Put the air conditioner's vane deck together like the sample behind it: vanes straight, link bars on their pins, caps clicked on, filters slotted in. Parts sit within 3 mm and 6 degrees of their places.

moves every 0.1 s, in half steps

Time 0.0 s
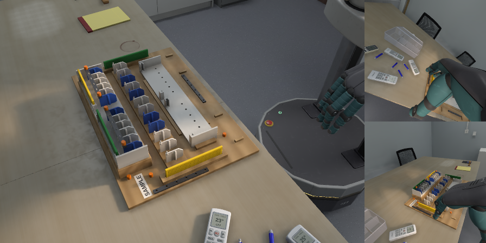C546 R583614358500600500405500468093t515490622i521603619m504605623r487605619l472601598e617570393

R497500501
B503504503
B511513510
B522524519
B530534527
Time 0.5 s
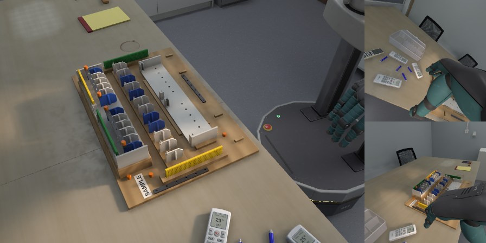C546 R586614346500600500406500465093t515490622i521603619m504605623r487605619l472601598e618570385

B536541532
B537543534
B534540531
B528533526
B519522518
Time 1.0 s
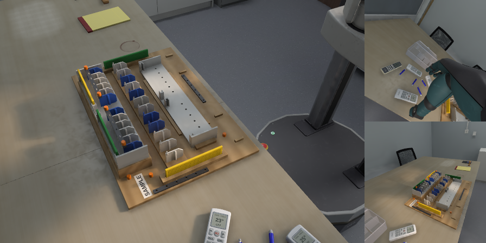C546 R596615312500600500411500455093t515490622i521603619m504605623r487605619l472601598e624570354

hold
hold
hold
hold
hold
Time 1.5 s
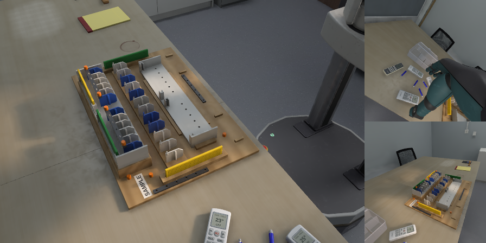C546 R597614311500600500411500454093t515490622i521603619m504605623r487605619l472601598e625570351

hold
hold
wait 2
Ri501500500r500493502l500499501
Ri502500500m501500500r500469502l501484506
Rm502500500r502440484l505455503
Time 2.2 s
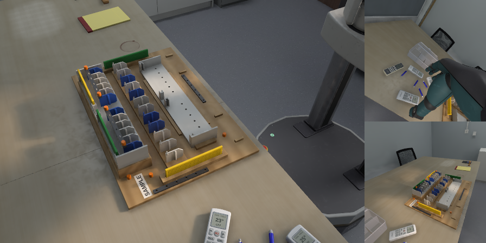C546 R597614311500600500411500454093t515490622i523603619m505605623r488584623l472591603e625570351

Rm502500500r503438461l508440484
Ri501500500r501461458l508453470
Rr501488478l505477474
Rr501498492l502493484
Rr501499497l502498496
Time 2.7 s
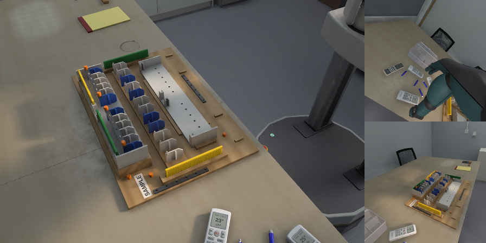C546 R597614311500600500411500454093t515490622i524603619m506605623r491532581l480533574e625570351

R488500509500504500500t500504500i500497501m500497500r501499496l502499495
R470500523500510500500t500507500i500494502m500493500
R448500543500516500500t500510500i500492503m500490500
R426498562500524500500t500510500i500492502m500489500
R410498576500530500500t500511500i500491502m500489500
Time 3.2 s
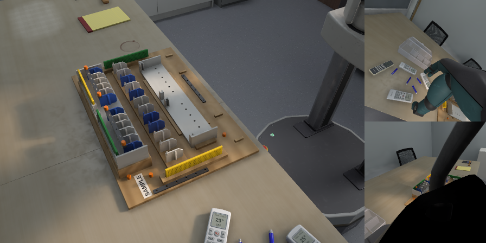C546 R585614321500600500405500467077t515502622i524594622m506593623r492531578l481532571e618570356

R401500585500534500500t500511500i500490501m500489500
R398500586500536500500t500510500i500490501m500489500
R395500587502536501500t500507500i500490500m500490500
R398500586502534501500t500506500i500490500m500490500
R395500587502534501500t500505500i500489500m500489500
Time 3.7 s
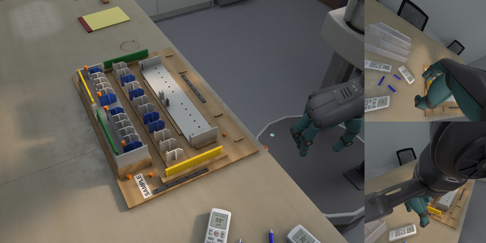C546 R559614344500600499400500498046t515515622i524577623m506576623r492531578l481532571e599570369

R398500586502536501500t500506500i500489500m500489500
R398500586502536501500t500507500i500489500m500489500
R398500586502534501500t500507500i500490500m500494500
R398500586501534503500t500507500m500494500
R398500586499536502500t500509500i500495500m500496500
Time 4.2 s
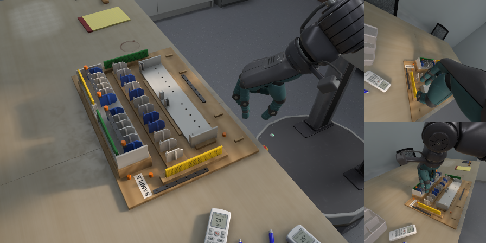C546 R533614367500600500405500530022t515525622i524562623m506563623r492531578l481532571e577570380

R398500586500536500500t500510500
R398504586502534501500t500506500
R396510585502536501500t500501500m500499500
R405528580502536501500t500506498i499497500m500497499r500500499l501500499
R411556574502534501500t500503500i499500500m501500500r499500500l501500500
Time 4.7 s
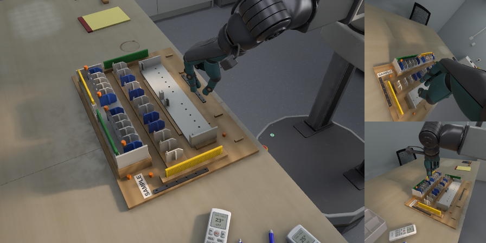C546 R507619389501600500419501559009t515535622i523559622m506559623r492531578l482532570e552572391

R419578568501534503500i500501500m500501500
R422586567501534503500
R423586563500534500500
R423586563500534500500
R432588558502534501500
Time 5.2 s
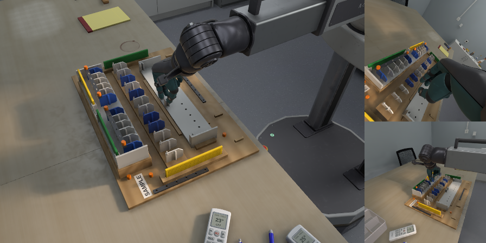C546 R487641406500600500442501581010t515535622i524560622m506561623r491531578l481532571e529591399

R443592550502532501500
R456586537500524500500
R469574527499512502500
R477560521
R484544515
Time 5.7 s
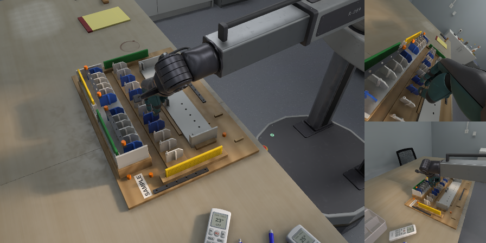C546 R478661415500600500454500589010t515535622i524560622m506561623r491531578l481532571e516609403

R488524509500500500500
R494510504
R499502502
hold
hold
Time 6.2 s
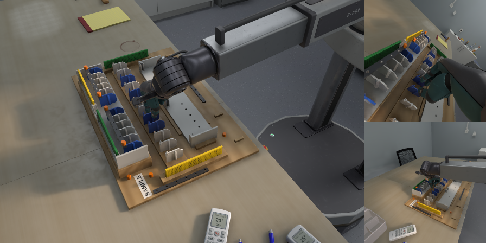C546 R477663415500600500454500589010t515535622i524560622m506561623r491531578l481532571e515612404

R502518505
R507536511
R507548511
R505552508
R503546503
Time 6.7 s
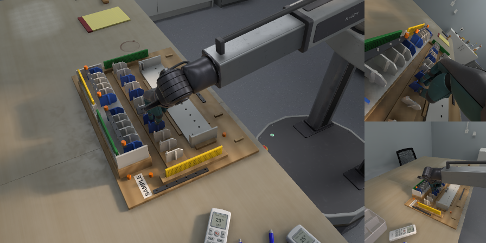C546 R479674417500600500454500589010t515535622i524560622m506561623r491531578l481532571e516620406

R501532503499500497500
R498516499
R497506501500500500500
hold
hold
R500498500t500503500i500498500m500498500
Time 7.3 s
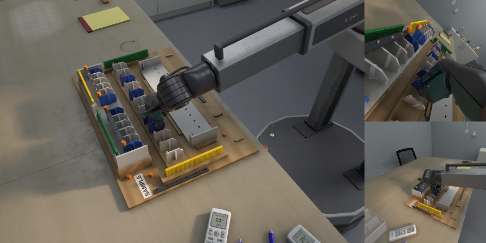C546 R478677417500600500454501589010t515535622i524560622m506561623r491531578l481532571e516624406

Rt500506500i500495499m500495500
R500500500m500495500
Ri500495499
Rt500504498i500499500m500498499
Rt500509496i499498500m500496498r501499497l501500498
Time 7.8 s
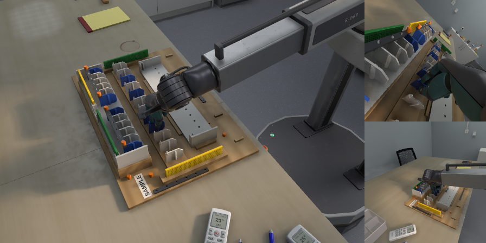C546 R479677417500600500454501589004t515538623i524556621m506557624r491531578l481532571e516623406

R500496500t501511495i499497499m500495497r501499496l502499496
R499476502r500499496
R502456501i499496499m500494497r500499496l502499496
R527448497r500499496l502499496
R558454494502502501500t500508498r500499496l501499496
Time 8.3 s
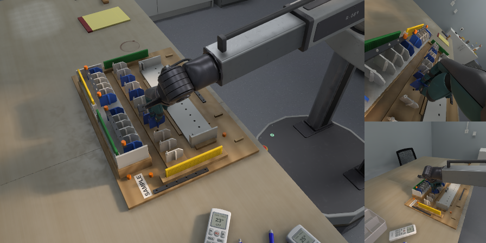C546 R481670417500600500454501589002t516540622i523556621m507558623r492530573l483531565e519617406

R586470493i500497499r500499496l501499496
R602490490502502501500t501509497r500499496l501500497
R606498490t501510496r500499496l501500498
R600502490502500501500r500499496l500501498
R584514491503500499500m499493497r500500496
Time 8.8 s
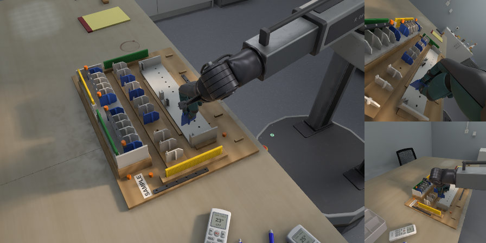C546 R506666414498600501455498589002t515540622i524555621m507558623r492528568l483530559e543614404

R562526493503502499500
R533534497r500500497l500500499
R509534499t501507498i499499500m499494498r500501497l501500500
R498522499r500501498l501500501
Rt501507497r500501500l501500503
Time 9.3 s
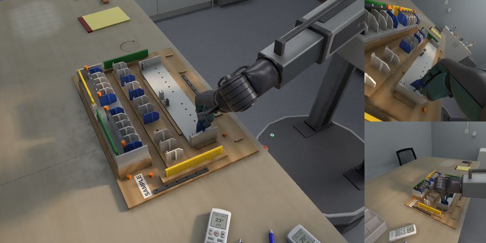C546 R515673413499600503456497590002t515539623i523556621m506557623r492529565l483531557e551620403

Rm500495498
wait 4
R497500501
hold
hold
hold
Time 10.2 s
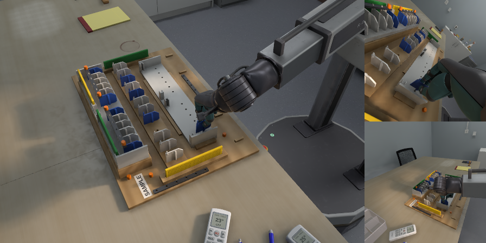C546 R515673413499600502456497590002t516539622i523556621m506557623r492529567l483531559e551620404

R497502501498504499500
R497504501496514499500
R499508502497516497500
R499510502
R498510499
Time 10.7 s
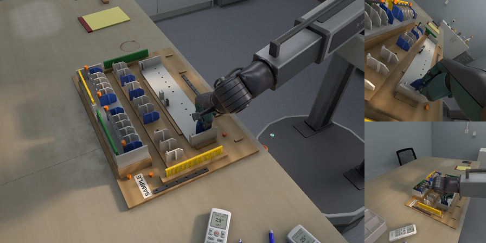C546 R515674413500600501463500593002t516539622i523556621m506557623r492529567l483530559e548621403

R498510499
R497510501
R499510504
R499508504
hold
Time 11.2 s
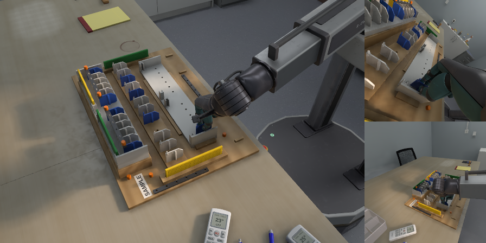C546 R515677414500600501463500593002t516539622i523556621m506557623r492529567l483530559e548623403

hold
Rt500505498i500499500m500496498r499500500
Rt500502500m500499500r499500500l500500501
Rt500499500i500501500m500501500r500500499l500500499
Rr500500499l500500499
Rm500501500l501500500
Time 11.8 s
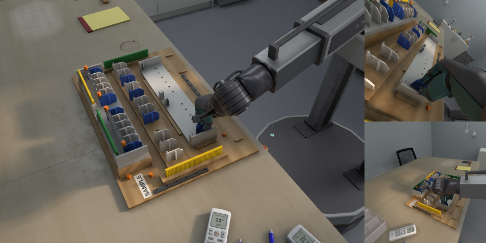C546 R515677414500600501463500593005t516538622i523557622m506558623r492529567l483530559e548623403

Rt500499500i500502501m500501500
Rt500497500i500503501m500503500
hold
Rt500496500i500501500
hold
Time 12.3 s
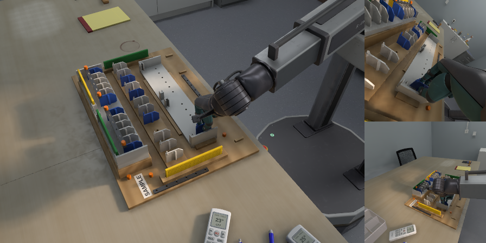C546 R515677414500600501463500593009t516537622i523560622m506561623r492529567l483530559e548623403

hold
Rt500496501
hold
hold
Rt500496501
hold
Rt500495501
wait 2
R498480499t500495502
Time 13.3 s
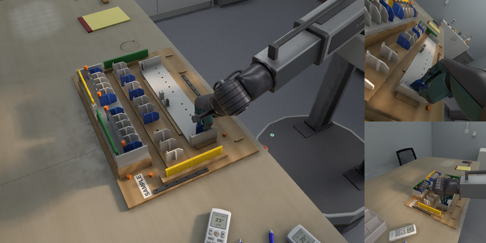C546 R515676414501600501463500593010t516535621i523559622m506562623r492529567l483530559e548623403

R495458496
R477452477500498500500t500498501m500499500r500500502l500500502
R456460452498494499500t500502499r500501506l500499505
R439478433498492499500t500503499i500501500r499501507l500501508
R431494426499492502500r499501507
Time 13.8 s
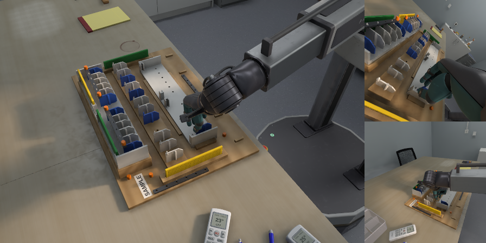C546 R505667403501600500459500591012t516534622i523560622m506561623r492530574l483530565e541615395

R431502426499492502500l500501504
R436508430498494499500t499501500r500501503
R454526451498494499500l500501502
R474544473l500501502
R491546490l500501503
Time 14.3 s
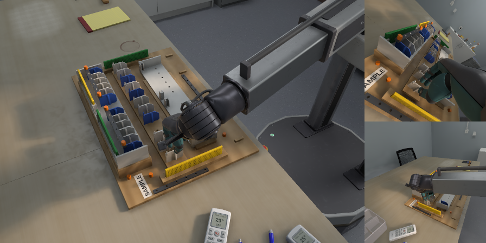C546 R493673389501600500455501589011t515535622i523560622m506561623r492531578l482532569e528619382

R496536499
R499520502
hold
hold
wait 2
Rt500504500i500501501m500495500
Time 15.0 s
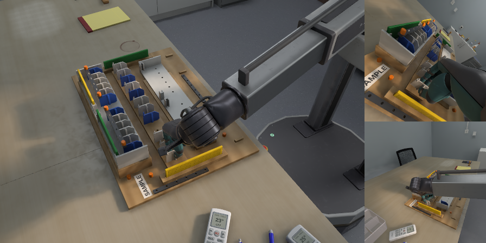C546 R493677389501600499455501589011t515535622i523560622m506561623r492531578l482532570e528623381

Rt500506500i500500501m500494500
Ri500499500m500494500
Rt500500499i500497499m500499499
Ri500496499
Rt500500499i500499500
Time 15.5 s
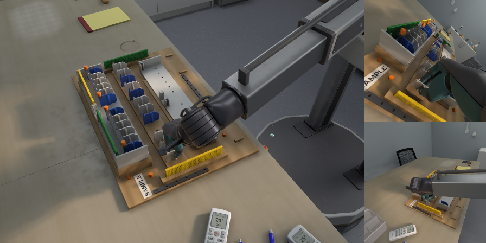C546 R493677389501600499455501589006t515537622i523558622m506557623r492531578l482532570e528623381

hold
hold
Ri500497499
Ri500496499
hold
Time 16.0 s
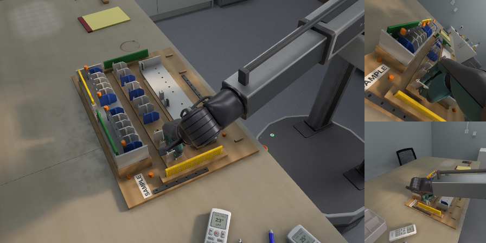C546 R493677389501600499455501589005t515537622i523556621m506557623r492531578l482532570e528623381

Ri500502501
Ri500499500
Ri500497499
hold
Rt500502499i500501500m500499499
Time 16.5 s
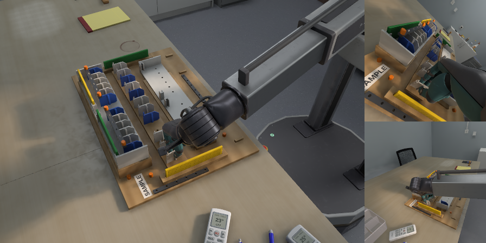C546 R493677389501600499455501589005t515536622i524554621m506557623r492531578l482532570e528623381

Rt501507498i499500500m500496499r500499498l500500499
Rt501510496i499497499m500495498r500499496l501499496
R499488502t501509497
R499468502t500505498i500497499m499497498r500499496l502499496
R502444505r500499496l501499496
